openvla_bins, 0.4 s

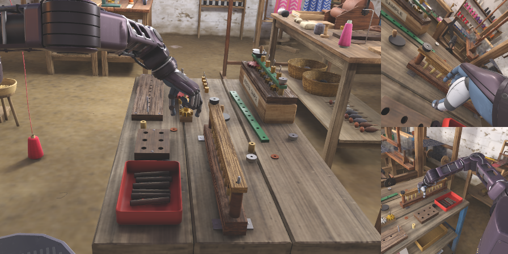R -13 -38 912, -4 90 44, 100 5 -1, 32, tips 13 9 104, 13 70 106, 5 37 62, -8 34 55, -18 33 50. Base. Camera 482, 5 -90 -43

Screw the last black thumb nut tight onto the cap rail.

100 184 105 129 115 120 101 128 128 128 128 128 128 128 128 128 128 128 128 128 128 128 128 128 128
